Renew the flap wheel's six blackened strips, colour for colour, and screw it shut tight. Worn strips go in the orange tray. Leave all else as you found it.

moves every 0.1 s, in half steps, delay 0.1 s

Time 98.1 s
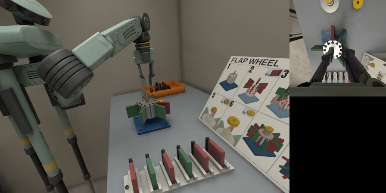C520 R496539397500600501598500522023e441510329

R494500366e405494462
R494500364e408494470
R494500366e416490481
R496500366e432502485
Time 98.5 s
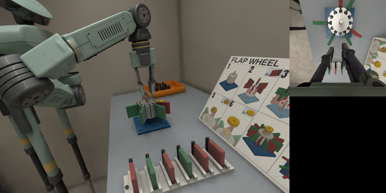C520 R495539369500600501598500522023e422509322

R496500366e440498491
R496502364e446494495
R494502366e460498495
R494508368
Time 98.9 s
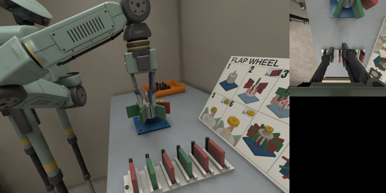C520 R494539341500600501598500522023e411509321

R496516374
R498532398e482504498
R499546430e482498500
R501560464e486514494
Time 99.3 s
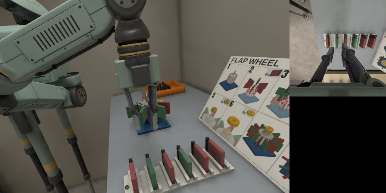C520 R493544317500600501598500522023e407512320

R502572488e488532488
R502578500e488534488
R502570502
R500550502
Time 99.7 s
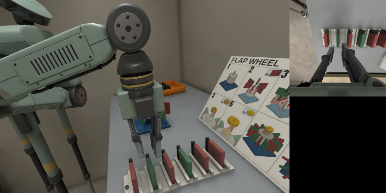C520 R493559314500600500598500522023e405518317

R500532500
R500514500
hold
hold
